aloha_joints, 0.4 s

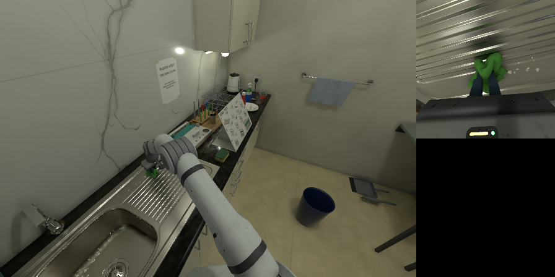R joints -33 65 61 6 38 -20, 691 426 897, 19 21 -96, -74 67 0, 11. Torso joints 589. Base. Camera 10 142 1634, 79 -6 -60, -8 -100 0
[-0.574, 1.128, 1.066, 0.112, 0.671, -0.345, 0.10, 0.589, 0.000, 0.000, 0.000]

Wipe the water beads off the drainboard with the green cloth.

[-0.662, 1.065, 1.203, 0.080, 0.595, -0.236, 0.05, 0.589, 0.000, 0.000, 0.000]
